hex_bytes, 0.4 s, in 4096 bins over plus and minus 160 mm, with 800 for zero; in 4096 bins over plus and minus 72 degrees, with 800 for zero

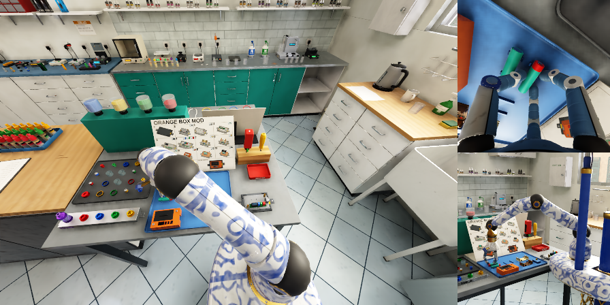R -312 696 389, 0 100 0, -9 0 100, 26, tips 0 -22 147, 17 10 146, -18 10 147. Base. Camera 717, 0 73 68, 100 0 0

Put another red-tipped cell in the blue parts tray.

76C7EF66D8037FF708D2F80080C7FA7EF7F57F48207F37F8800800800
